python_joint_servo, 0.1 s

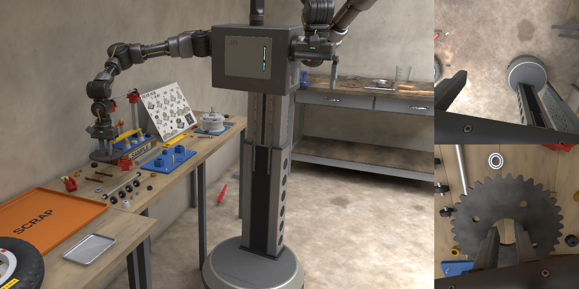R joints 77 61 -106 83 -62 -3 96, 474 -519 140, 1 0 -100, 28 -96 0, 22. L joints -27 139 38 112 -72 39 146, 450 373 541, 0 0 -100, 0 -100 0, 110. Torso joints 905. Base. Camera 1631 714 785, -81 -47 -35, -50 87 0
right.servo_j([1.347, 1.063, -1.848, 1.448, -1.084, -0.057, 1.670])
right.gripper.move(0.022)
left.servo_j([-0.471, 2.434, 0.671, 1.949, -1.250, 0.684, 2.555])
left.gripper.move(0.110)
torso.move(0.905)
base.move(0.000, 0.000, 0.000)

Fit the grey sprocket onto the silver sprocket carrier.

right.servo_j([1.416, 1.034, -1.851, 1.616, -1.147, -0.097, 1.640])
right.gripper.move(0.032)
left.servo_j([-0.467, 2.431, 0.671, 1.952, -1.250, 0.683, 2.555])
